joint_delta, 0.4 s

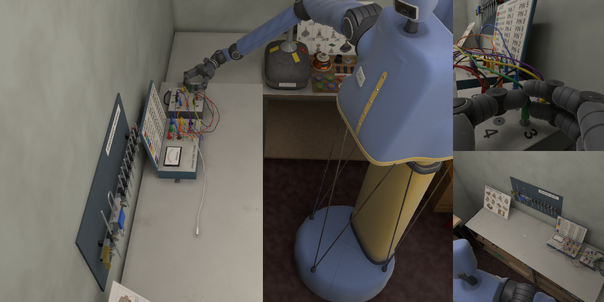R joints -5 66 -28 70 16 55 152, 691 -696 901, 78 63 -5, 63 -77 5, 0, tips 0 -13 159, 15 3 160, -15 11 161. Torso joints 861. Base. Camera 898 1048 2503, -14 -62 -77, -97 24 -2

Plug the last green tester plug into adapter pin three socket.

R508493493488494506493500t500504498i500498499m500495498
